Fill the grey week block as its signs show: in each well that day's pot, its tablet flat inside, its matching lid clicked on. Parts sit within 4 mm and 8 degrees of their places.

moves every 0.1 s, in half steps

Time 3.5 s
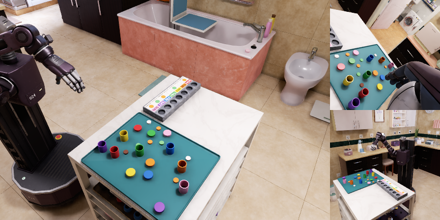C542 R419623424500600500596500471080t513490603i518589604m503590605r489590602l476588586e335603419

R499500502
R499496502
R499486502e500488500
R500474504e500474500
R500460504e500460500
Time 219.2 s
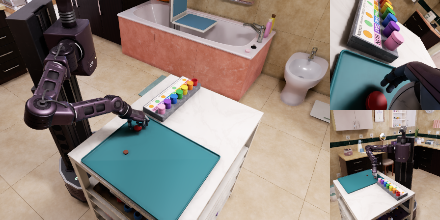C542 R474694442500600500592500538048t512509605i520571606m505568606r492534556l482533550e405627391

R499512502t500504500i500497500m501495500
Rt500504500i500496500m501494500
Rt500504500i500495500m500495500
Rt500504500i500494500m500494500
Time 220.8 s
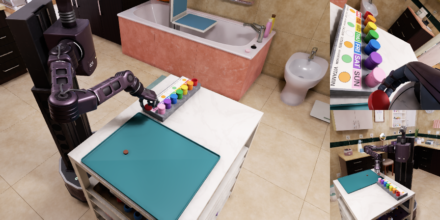C542 R488676458499600500596501528030t513514604i520558606m506558605r492534552l483533547e427622396

R583494592498514499500t500511499i499494499r500500498l500500498e632476571
R582498594500512500500t501513498m499494498r500500498
R584498595501512498500t501515497i499493498m499493498r500500498l500501498
R584500595501512498500r500501498
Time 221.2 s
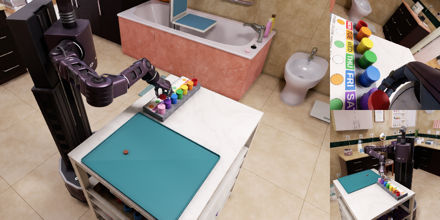C542 R505675476499600500598501519030t513514605i520558606m505557605r492534549l482533544e452619412

R582500594499514497500
R582500594499514497500l500501499
R582500594501514498500
R582500594501512498500r500501499
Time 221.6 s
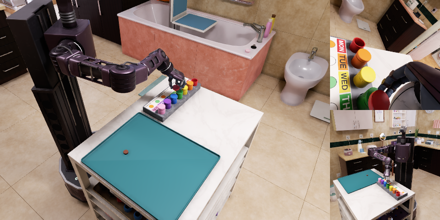C542 R521675494499600500600501510030t513515604i520558605m505557605r492535548l482534543e468620432

R582500594500512500500
R583500592498512499500
R579502590501512498500
R573506581501512498500
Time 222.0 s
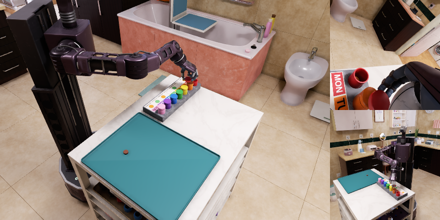C542 R537675513499600500600501501030t513515604i520558605m505557605r492535547l482535543e476622456

R558514566499510497500
R536524539499506497500
R518528518499504497500e498532535
R505522503t500512498i499494499r499501499e500528513
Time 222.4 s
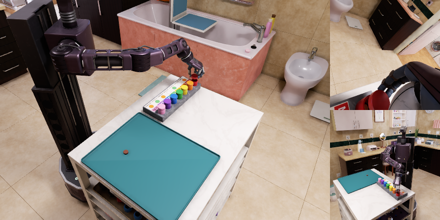C542 R545679522499600500600501496030t513515604i520558605m505557605r492535547l482535543e477626472

R500510500t500510498i499495499m500495498
hold
hold
hold
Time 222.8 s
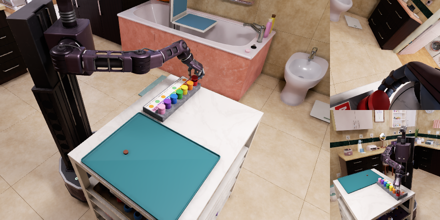C542 R545680522500600500600500496030t512514604i520558606m505557605r491536547l482535543e477628472

R500502500496500498500
R499504502492500498500
R499510502
R499514502
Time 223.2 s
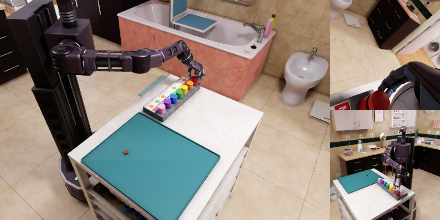C542 R546682522501600496600499496030t512514604i520558606m505557605r491536547l482535543e477628474

R499512502e500516504
R499506502
hold
hold
Rt499508499i500496499m500496499
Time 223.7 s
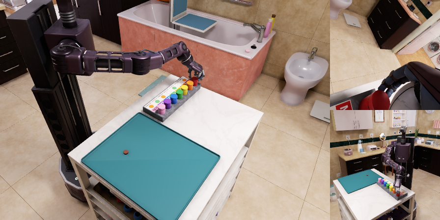C542 R546683522501600496600499496030t512514604i520558606m505557605r491536547l482535543e477630474

R497498501t500503500i500499500m500499500
Rt500499500i500501500m500501500
Rt500497500i500504500m500503500
Rt500495500i500505500m500505500
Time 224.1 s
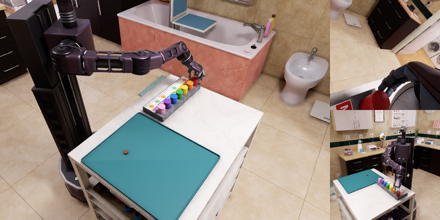C542 R546683522501600496600499496035t512512604i520560606m505560605r491536547l482535543e477630474

R500494500t501488500i500516500m500516500r500499504l500500502
R500478500t501493500i500513500m500514500r500499503l500499503
R497458501m500509500r500498505l501498505
R497446501t500501500r500500503
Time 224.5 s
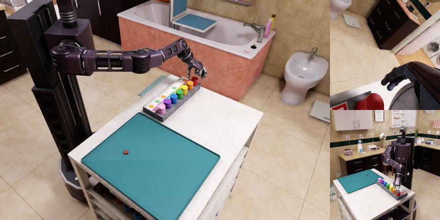C542 R546678522501600496600499496057t513504604i520574606m505574605r491534551l482533547e477628473

R497446501r500501503l500500502
R497462501r500500502l500500501
Rl500500501
Rl500500501
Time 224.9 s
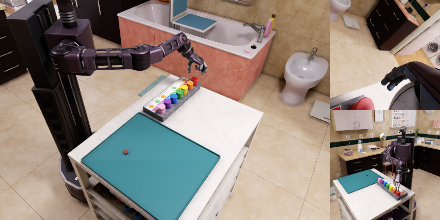C542 R546672522501600496600499496056t513505604i520574606m505574605r491534554l482533549e477624473

Rr500500501l501500501
hold
Rt504502501i500503499
Rt525515500i501515497m500509501r500499506l500500501
Rt543536489i501528491m500525499r499505527l500499511
Rt542555474i502535483m499544488r496538545l493517534
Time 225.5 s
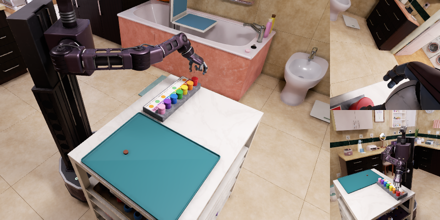C542 R546672522501600496600499496055t538519604i521589602m505585606r492533564l482532553e477624473

Rt517562462i501528483m499540484r493582524l486553532
Rt492550467i501516488m499524486r494576502l482566511
Ri500506494m499509493r499545485l489549491
Rt491509494i499499500m500502498l497519489
